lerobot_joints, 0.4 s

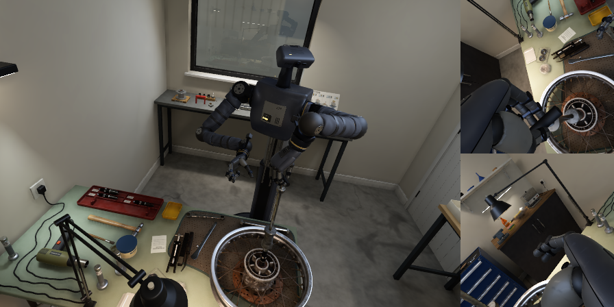R joints 36 26 -74 122 -29 -71 152, 502 46 443, 57 78 -26, 81 -59 0, 75, tips 15 2 124, 24 92 126, 6 92 125, -10 41 65, -22 39 59. L joints 111 35 -96 61 109 -88 -26, 623 252 619, -20 28 -94, -58 74 34, 10, tips 17 -36 123, 21 -61 126, 4 -60 125, -12 -56 121, -27 -56 109. Torso joints 923. Base. Camera 1359 403 1157, -75 -38 -54, -51 85 11
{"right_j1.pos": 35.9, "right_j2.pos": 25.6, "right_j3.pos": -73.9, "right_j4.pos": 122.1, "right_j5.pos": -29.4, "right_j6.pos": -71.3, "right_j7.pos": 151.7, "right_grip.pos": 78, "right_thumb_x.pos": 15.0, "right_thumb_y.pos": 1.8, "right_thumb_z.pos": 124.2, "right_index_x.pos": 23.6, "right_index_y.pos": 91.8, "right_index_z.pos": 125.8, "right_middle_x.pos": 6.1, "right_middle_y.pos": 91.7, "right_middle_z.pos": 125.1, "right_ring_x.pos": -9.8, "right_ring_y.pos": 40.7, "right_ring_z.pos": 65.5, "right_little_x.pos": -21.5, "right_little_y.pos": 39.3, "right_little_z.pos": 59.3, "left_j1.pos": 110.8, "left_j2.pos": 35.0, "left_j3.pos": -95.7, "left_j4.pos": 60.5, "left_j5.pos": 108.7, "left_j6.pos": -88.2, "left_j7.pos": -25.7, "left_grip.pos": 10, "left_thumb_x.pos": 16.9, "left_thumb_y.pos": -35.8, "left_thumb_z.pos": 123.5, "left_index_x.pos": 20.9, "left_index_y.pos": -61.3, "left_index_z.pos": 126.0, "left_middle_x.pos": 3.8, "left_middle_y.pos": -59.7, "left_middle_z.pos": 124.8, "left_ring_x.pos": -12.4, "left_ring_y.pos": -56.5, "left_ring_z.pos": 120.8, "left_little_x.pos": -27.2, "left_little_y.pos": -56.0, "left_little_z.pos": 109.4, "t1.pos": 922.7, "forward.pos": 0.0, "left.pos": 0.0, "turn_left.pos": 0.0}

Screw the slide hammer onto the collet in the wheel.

{"right_j1.pos": 35.7, "right_j2.pos": 25.6, "right_j3.pos": -74.0, "right_j4.pos": 122.4, "right_j5.pos": -29.6, "right_j6.pos": -71.5, "right_j7.pos": 151.7, "right_grip.pos": 78, "right_thumb_x.pos": 15.1, "right_thumb_y.pos": 1.9, "right_thumb_z.pos": 124.2, "right_index_x.pos": 23.5, "right_index_y.pos": 92.0, "right_index_z.pos": 125.8, "right_middle_x.pos": 6.0, "right_middle_y.pos": 91.9, "right_middle_z.pos": 125.1, "right_ring_x.pos": -9.9, "right_ring_y.pos": 40.6, "right_ring_z.pos": 64.9, "right_little_x.pos": -21.1, "right_little_y.pos": 39.2, "right_little_z.pos": 59.3, "left_j1.pos": 107.7, "left_j2.pos": 30.3, "left_j3.pos": -90.7, "left_j4.pos": 51.7, "left_j5.pos": 113.6, "left_j6.pos": -100.5, "left_j7.pos": -70.3, "left_grip.pos": 0, "left_thumb_x.pos": 19.3, "left_thumb_y.pos": -79.0, "left_thumb_z.pos": 97.4, "left_index_x.pos": 19.0, "left_index_y.pos": -29.6, "left_index_z.pos": 109.9, "left_middle_x.pos": 5.1, "left_middle_y.pos": -46.8, "left_middle_z.pos": 118.2, "left_ring_x.pos": -12.0, "left_ring_y.pos": -52.3, "left_ring_z.pos": 119.0, "left_little_x.pos": -27.2, "left_little_y.pos": -55.9, "left_little_z.pos": 109.4, "t1.pos": 922.8, "forward.pos": 0.0, "left.pos": 0.0, "turn_left.pos": 0.0}
